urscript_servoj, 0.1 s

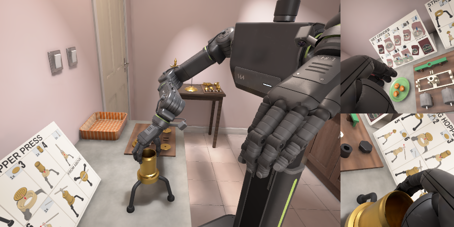R joints 44 35 -73 112 18 -77 67, 478 -70 180, 0 0 -100, 99 11 0, 55, tips 11 6 104, 20 73 105, 5 75 105, -8 34 50, -18 34 45. L joints 145 85 -129 124 79 -72 41, 453 345 463, 0 0 -100, -100 0 0, 81, tips 13 10 103, 18 -89 104, 3 -90 105, -11 -90 102, -24 -88 86. Torso joints 888. Base. Camera 669 479 599, -40 -82 -40, -91 42 4
servoj([0.7669, 0.6069, -1.2713, 1.9546, 0.3160, -1.3412, 1.1722]) # right
rq_move(80) # right
set_thumb([0.011, 0.006, 0.104]) # right
set_index([0.020, 0.073, 0.105]) # right
set_middle([0.005, 0.075, 0.105]) # right
set_ring([-0.008, 0.034, 0.050]) # right
set_little([-0.018, 0.034, 0.045]) # right
servoj([2.5325, 1.4779, -2.2469, 2.1669, 1.3862, -1.2570, 0.7087]) # left
rq_move(0) # left
set_thumb([0.013, 0.010, 0.103]) # left
set_index([0.018, -0.089, 0.104]) # left
set_middle([0.003, -0.090, 0.105]) # left
set_ring([-0.011, -0.090, 0.102]) # left
set_little([-0.024, -0.088, 0.086]) # left
set_torso([0.888])
set_base([0.000, 0.000, 0.0000])

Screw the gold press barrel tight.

servoj([0.8239, 0.6766, -1.3186, 1.9506, 0.4363, -1.1517, 0.9606]) # right
rq_move(66) # right
set_thumb([0.012, 0.003, 0.104]) # right
set_index([0.020, 0.076, 0.105]) # right
set_middle([0.005, 0.076, 0.105]) # right
servoj([2.5333, 1.4737, -2.2458, 2.1667, 1.3882, -1.2578, 0.7116]) # left
set_torso([0.887])
set_base([0.000, 0.000, 0.0005])
